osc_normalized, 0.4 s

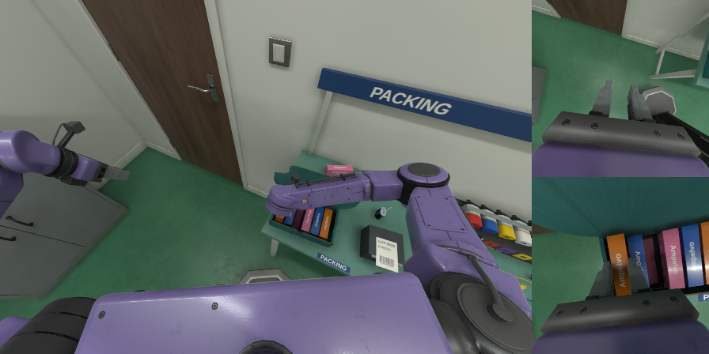R 413 -99 99, 38 -18 -91, -43 -90 0, 29. L 446 418 303, 39 -17 -91, -42 -91 0, 30. Base. Camera 120 -4 742, 54 -3 -84, -6 -100 0

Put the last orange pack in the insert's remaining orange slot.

[0.003, -0.001, -0.111, 0.000, 0.000, 0.000, 0.46, 0.000, 0.000, 0.000, 0.000, 0.000, 0.000, 0.37, 0.000, 0.000, 0.000]
